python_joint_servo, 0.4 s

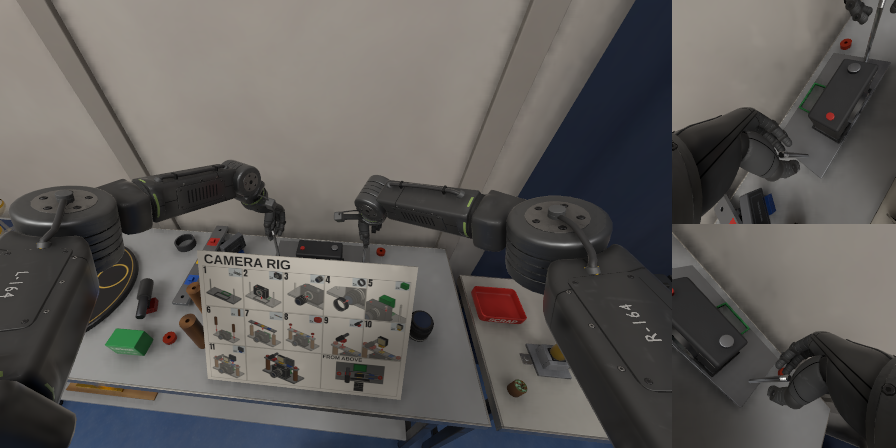R joints 86 8 -110 61 73 -57 56, 628 -14 932, -20 -8 -98, 97 11 -21, 23, tips 13 21 104, 20 57 105, 5 56 105, -8 34 56, -18 33 50. L joints 85 35 -106 62 99 -53 6, 624 232 933, -33 3 -94, -89 33 32, 19, tips 13 -24 105, 18 -56 106, 3 -55 106, -10 -57 102, -23 -58 92. Torso joints 793. Base. Camera 137 10 1467, 71 8 -70, 11 -99 0
right.servo_j([1.504, 0.138, -1.917, 1.067, 1.268, -0.988, 0.977])
right.gripper.move(0.023)
right.move_thumb(0.013, 0.021, 0.104)
right.move_index(0.020, 0.057, 0.105)
right.move_middle(0.005, 0.056, 0.105)
right.move_ring(-0.008, 0.034, 0.056)
right.move_little(-0.018, 0.033, 0.050)
left.servo_j([1.487, 0.619, -1.855, 1.077, 1.725, -0.918, 0.109])
left.gripper.move(0.019)
left.move_thumb(0.013, -0.024, 0.105)
left.move_index(0.018, -0.056, 0.106)
left.move_middle(0.003, -0.055, 0.106)
left.move_ring(-0.010, -0.057, 0.102)
left.move_little(-0.023, -0.058, 0.092)
torso.move(0.793)
base.move(0.000, 0.000, 0.000)

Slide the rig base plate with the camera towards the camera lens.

right.gripper.move(0.012)
right.move_thumb(0.012, 0.026, 0.104)
right.move_index(0.020, 0.051, 0.105)
right.move_middle(0.005, 0.048, 0.105)
left.servo_j([1.487, 0.620, -1.855, 1.077, 1.724, -0.917, 0.110])
left.gripper.move(0.003)
left.move_thumb(0.013, -0.031, 0.105)
left.move_index(0.018, -0.045, 0.106)
left.move_middle(0.003, -0.046, 0.106)
left.move_ring(-0.010, -0.047, 0.103)
left.move_little(-0.024, -0.050, 0.092)
